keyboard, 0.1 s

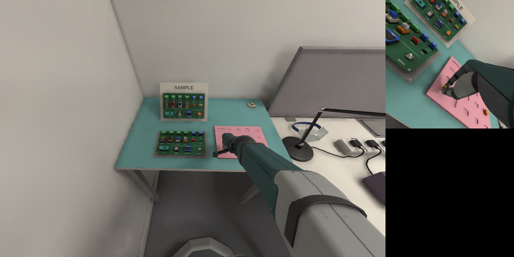R 157 567 352, 3 100 2, 2 -2 100, 0, tips 15 39 124, 16 55 126, 6 44 69. Base. Head 83 49. Camera 605, 0 76 65, 100 0 0

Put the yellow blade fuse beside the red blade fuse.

> a1 r9 w10 middle 0 0 -1
